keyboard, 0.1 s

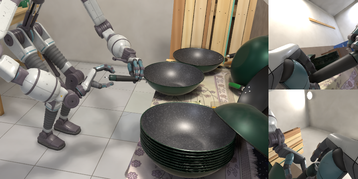R -118 670 1434, 93 17 33, 3 -92 40, 44, tips 22 25 153, 30 90 155, 6 90 154. L 22 695 1481, 10 61 -79, -39 75 53, 23, tips 22 -37 153, 29 -80 155, 7 -80 154. Base. Camera 1347, 1 46 89, 100 -2 0

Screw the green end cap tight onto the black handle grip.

R> f1 k10 q2 l3 x1 L> x15
